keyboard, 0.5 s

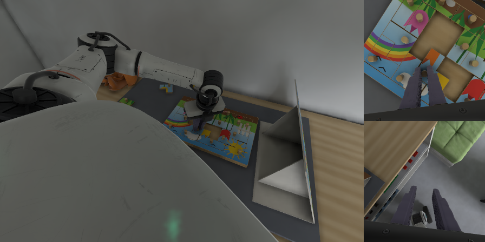R 393 266 -135, 25 97 3, 10 0 -100, 34. L 65 526 458, -7 97 24, 96 0 28, 12. Base. Head 55 47. Camera 571, 0 73 68, 100 0 0

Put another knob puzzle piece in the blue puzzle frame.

L> d1 r16 w1 z15
